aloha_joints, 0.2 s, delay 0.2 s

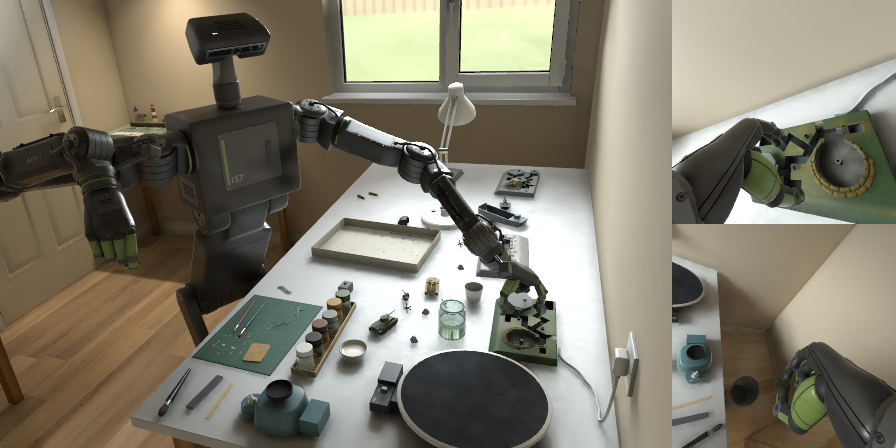R joints 65 100 -42 129 83 -77 43, 361 -399 1136, -1 0 -100, 98 -17 -1, 4, tips 17 33 106, 18 59 108, 6 44 65, -10 42 57, -22 41 52. L joints 67 34 -89 52 42 -66 93, 621 396 808, -1 0 -100, -51 -86 0, 72, tips 15 -3 124, 24 -90 126, 7 -91 126, -10 -40 66, -21 -39 60. Torso joints 463. Base. Camera 1260 -608 1567, -74 54 -41, 61 79 -7
[1.165, 0.601, -1.555, 0.903, 0.734, -1.153, 1.631, 0.75, 0.015, -0.003, 0.124, 0.024, -0.090, 0.126, 0.007, -0.091, 0.126, -0.010, -0.040, 0.066, -0.021, -0.039, 0.060, 1.131, 1.744, -0.738, 2.254, 1.451, -1.353, 0.748, 0.04, 0.017, 0.033, 0.106, 0.018, 0.059, 0.108, 0.006, 0.044, 0.065, -0.010, 0.042, 0.057, -0.022, 0.041, 0.052, 0.463, 0.000, 0.000, 0.000]

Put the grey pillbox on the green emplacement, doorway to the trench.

[1.123, 0.567, -1.554, 0.837, 0.707, -1.098, 1.650, 0.57, 0.016, -0.018, 0.124, 0.023, -0.082, 0.126, 0.007, -0.081, 0.125, -0.010, -0.040, 0.066, -0.021, -0.039, 0.059, 1.131, 1.744, -0.738, 2.255, 1.451, -1.352, 0.748, 0.00, 0.017, 0.036, 0.104, 0.019, 0.055, 0.106, 0.006, 0.044, 0.065, -0.011, 0.042, 0.057, -0.021, 0.041, 0.052, 0.463, 0.000, 0.000, 0.000]
